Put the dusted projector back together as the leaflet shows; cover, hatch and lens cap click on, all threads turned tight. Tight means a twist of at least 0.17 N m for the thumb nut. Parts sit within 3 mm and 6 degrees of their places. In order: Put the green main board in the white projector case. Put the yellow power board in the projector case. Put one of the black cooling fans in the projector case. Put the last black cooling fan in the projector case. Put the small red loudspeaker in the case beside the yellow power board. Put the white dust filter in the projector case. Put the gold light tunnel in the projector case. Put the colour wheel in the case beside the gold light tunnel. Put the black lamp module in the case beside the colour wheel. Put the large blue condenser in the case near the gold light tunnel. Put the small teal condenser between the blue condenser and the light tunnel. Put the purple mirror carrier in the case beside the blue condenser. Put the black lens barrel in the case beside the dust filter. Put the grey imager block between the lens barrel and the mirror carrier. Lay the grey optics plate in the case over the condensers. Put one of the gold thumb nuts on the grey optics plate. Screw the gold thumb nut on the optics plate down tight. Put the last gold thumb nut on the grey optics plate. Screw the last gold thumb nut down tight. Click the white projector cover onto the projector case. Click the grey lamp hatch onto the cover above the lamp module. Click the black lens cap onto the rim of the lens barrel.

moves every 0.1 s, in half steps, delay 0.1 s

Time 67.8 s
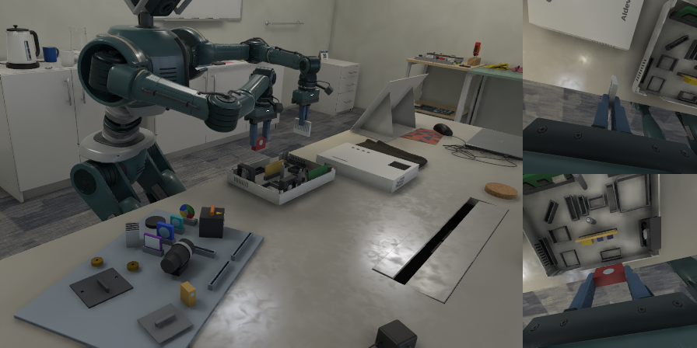C523 R507612580500600500434500425049e481568510 L548607627500600500435500424007e498550684

L500512500
R500500500
hold
hold
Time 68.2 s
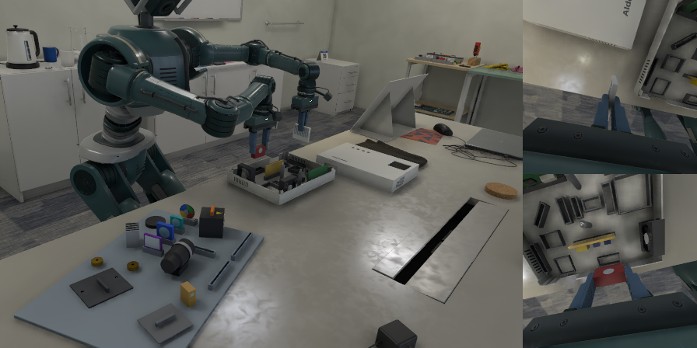C523 R508617578501600500434500425049e480570508 L547611627500600500435500424007e498552684

hold
R499500497
hold
hold
hold
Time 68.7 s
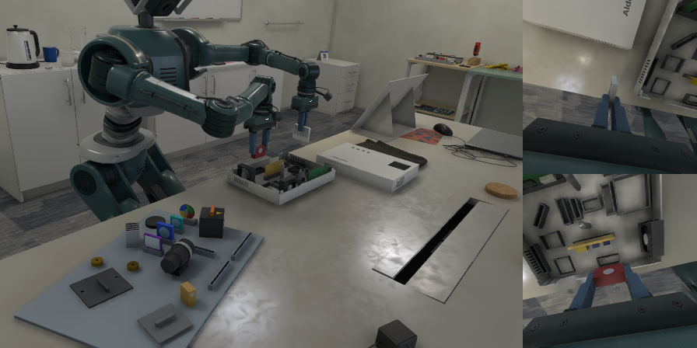C523 R508617577501600500434500425049e480570507 L547611627500600500435500424007e498552684

R501510503498500499500
R503524504
R501548503498502499500
R500560500
R500542500
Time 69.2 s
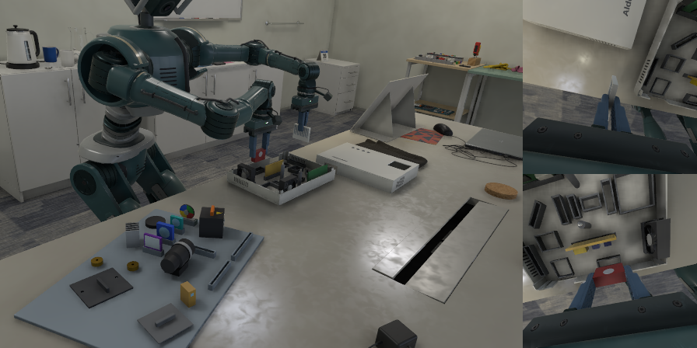C523 R508622578501600499433500426049e479572508 L547611627500600500435500424007e497552684

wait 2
R500500500
hold
R500502500498498499500
R500504500
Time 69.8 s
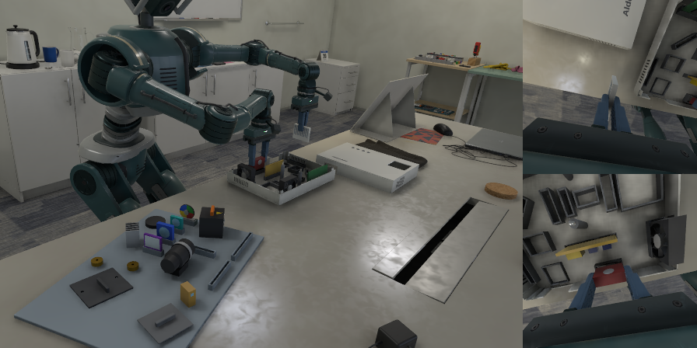C523 R508627578501600499433500426049e478575509 L548611627500600500435500424007e497552684

R500508500
R500510500
R500512500
R500514500
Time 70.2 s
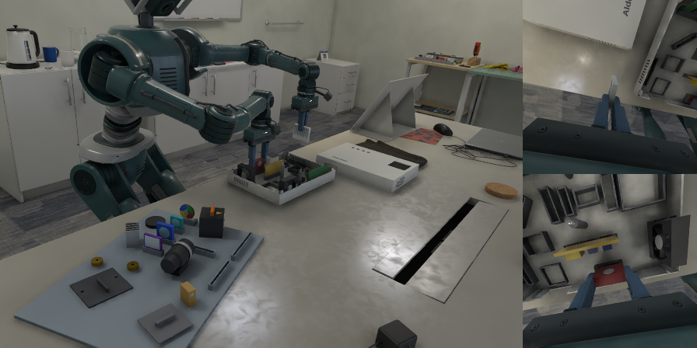C523 R508629578502600498434500425049e478575509 L547611627500600500435500424007e497552684

R501514498
R500512500
R500510500
hold
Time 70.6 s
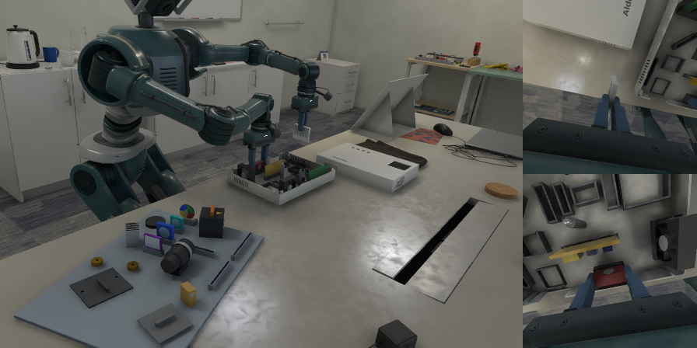C523 R508632578502600498434500425049e478576509 L547611627500600500435500424007e497552684

hold
R500500500
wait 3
R500500500500500500510
R500500500500500500509
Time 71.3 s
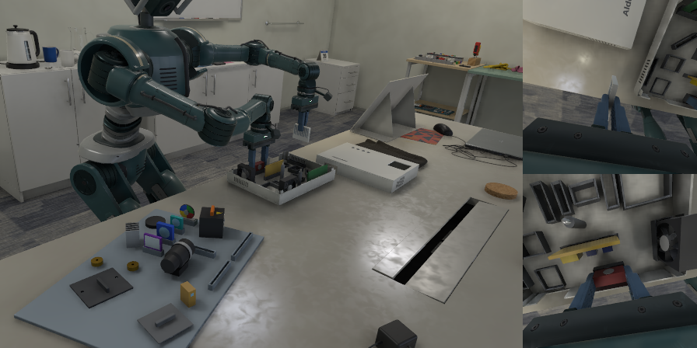C523 R508632578502600498434500425049e478576509 L547611627500600500435500424007e498552684

hold
hold
R500490500
R501450498
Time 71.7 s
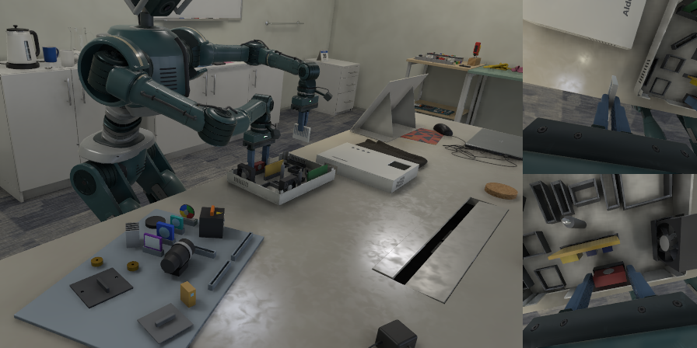C523 R508632578502600498434500425058e478576509 L547611627500600500435500424007e498552684

R506414487500504500500 L500500491
R525422452500514500500 L493500459
R545452413500526500496 L486502425
R554482389500534500500 L483502408500502500500
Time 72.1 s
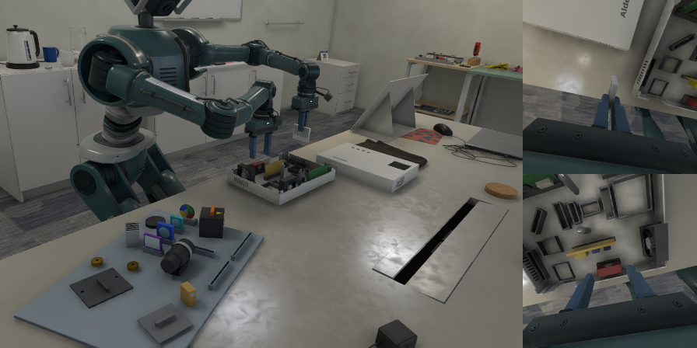C523 R510619574502600498431500428058e479570506 L547611624500600500435500424007e499552682

R552496379500536500496 L484502411
R544500377500536500496 L486502427500502500500
R537500374500536500500 L491502445
R529500372500536500496 L495502469e513492477
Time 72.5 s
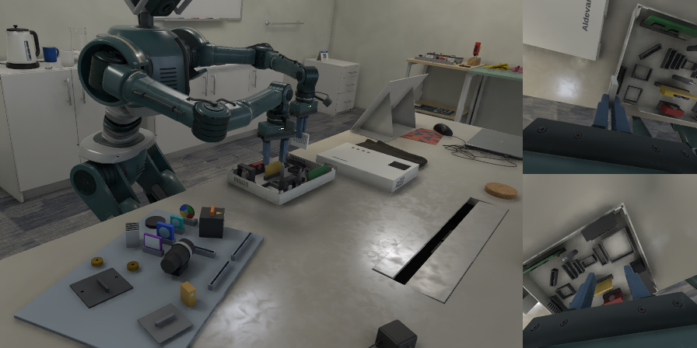C523 R521616550501600498415500448050e475568491 L544612606500600500434500424007e506553671

R521502371500536500500 Le503496495
R515502370500536500500
R508502369500536500500
R500504368500536500500
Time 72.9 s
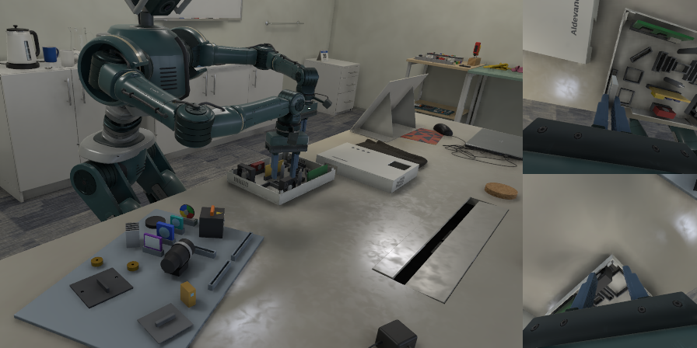C523 R526616523501600498404500471046e466567477 L543612602500600500434500425007e508553669

R493504369500534500500
R483504371500534500497
R479504371500534500497
R472506372500534500500
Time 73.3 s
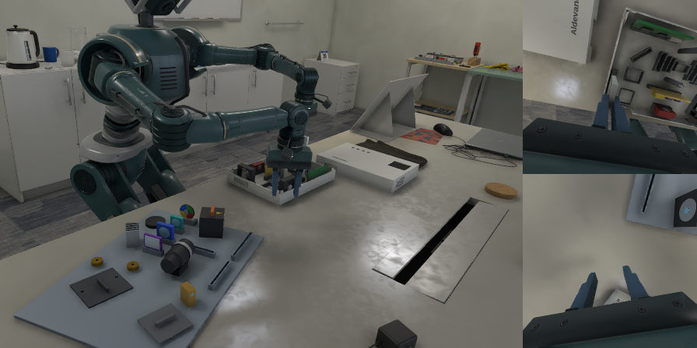C523 R525617495500600499400500496043e456566466 L543612602500600500434500425007e507553669

R464506375500534500500
R457504376500534500500
R450504380500534500500
R444506383500534500500
